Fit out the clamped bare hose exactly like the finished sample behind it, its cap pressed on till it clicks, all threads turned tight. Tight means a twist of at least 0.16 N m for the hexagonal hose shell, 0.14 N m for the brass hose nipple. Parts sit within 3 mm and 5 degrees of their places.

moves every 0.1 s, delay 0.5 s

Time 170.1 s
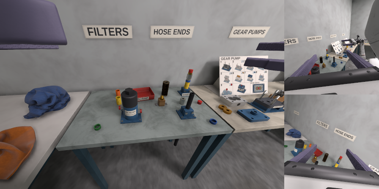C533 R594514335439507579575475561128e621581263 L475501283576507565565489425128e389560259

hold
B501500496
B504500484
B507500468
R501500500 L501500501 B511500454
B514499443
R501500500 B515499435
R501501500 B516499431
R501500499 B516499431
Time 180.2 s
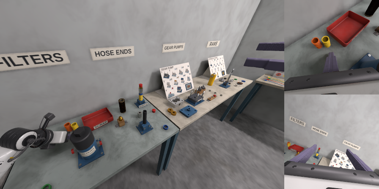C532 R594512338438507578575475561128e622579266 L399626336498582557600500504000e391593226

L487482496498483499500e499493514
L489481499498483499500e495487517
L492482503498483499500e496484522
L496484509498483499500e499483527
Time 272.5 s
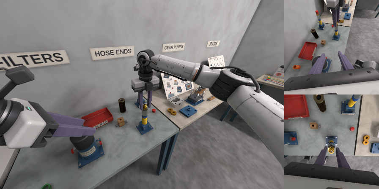C532 R505586354500600500587500549037e568532316 L454566305533579551584500445057e374551241

R500500500500447500500
R500500500500447500500
R500500500500448500500
R500500500500448500500
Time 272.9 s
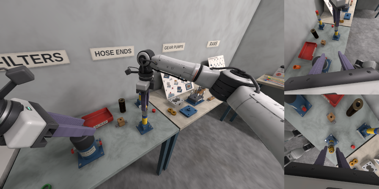C532 R505586355500600500525500597037e568532316 L454566305533579551584500445057e374551241

R500500500500447500500
R500500500500447500500
R500500500500447500500
R500500500500447500500
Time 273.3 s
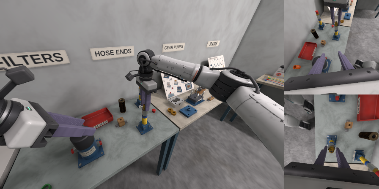C532 R505586355500600500447500585037e568532316 L454566305533579551584500445057e374551241

R500500500500447500500
R500500500500459500500
R500500500500481500500
hold
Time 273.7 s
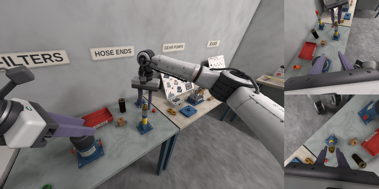C532 R505586355500600500401500511037e569533316 L454566305533579551584500445057e374551241

hold
R500500500500500499463
hold
hold
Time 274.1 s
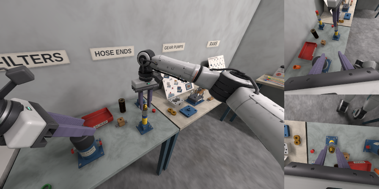C532 R505586355500600500415500447037e569533316 L454566305533579551584500445057e374551241

hold
hold
hold
R501500501500512500500
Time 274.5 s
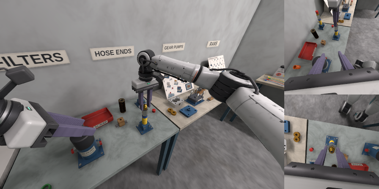C532 R505587354500600500416500446037e568533316 L454566305533579551584500445057e374551241

R501500501500534500500
R501500501501549500500e501495500
R501500501501553500500
R501500501500553500500
R501500501500553500500
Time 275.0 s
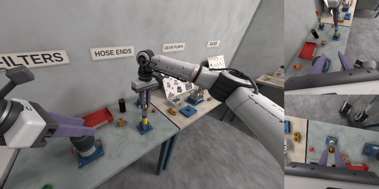C532 R505586354500600500416500446023e568533316 L454566305533579551584500445057e374551241

R501500501501554500500
R501500501501554500500
R501500501500553500500
R501500501500553500500
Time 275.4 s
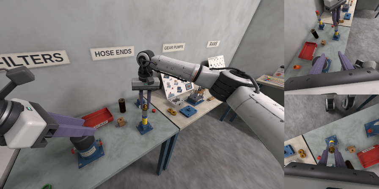C532 R505587354500600500400500506023e568532316 L454566305534579551584500445057e374551240

R501500501500554500500
R501500501500554500500
R501500501500554499500
R501500501500554499500
